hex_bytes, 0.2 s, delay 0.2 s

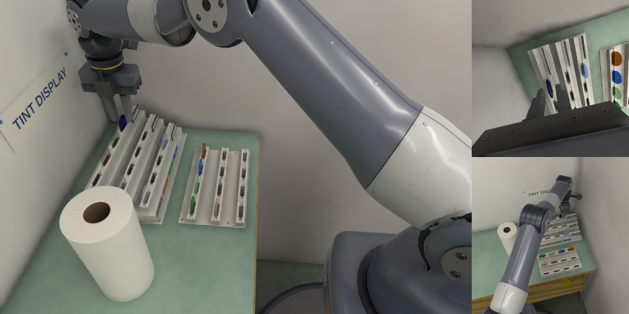R -249 445 571, 0 100 -1, 100 0 -7, 23. Base. Camera 563, 2 71 71, 100 -3 0

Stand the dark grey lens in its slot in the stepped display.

7319A17AA800800800CAC800800800
